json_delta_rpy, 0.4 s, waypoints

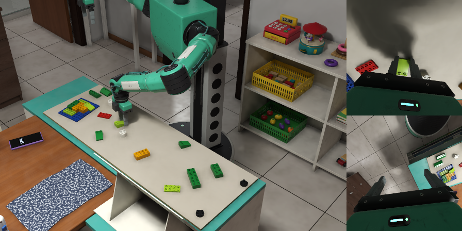R 404 -373 324, -1 0 -100, 0 100 0, 110. L 484 182 27, 0 1 -100, -7 100 1, 31. Base. Camera 1081 1679 1224, -40 -70 -59, -86 51 -1

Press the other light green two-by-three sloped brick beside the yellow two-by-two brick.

{"right": {"position": {"x": 0.1, "y": -0.1, "z": -0.1}}, "left": {"position": {"x": 6.8, "y": -6.7, "z": 23.2}, "rotation": {"roll": 0.0, "pitch": 0.0, "yaw": -3.0}, "grip": 0.19}}
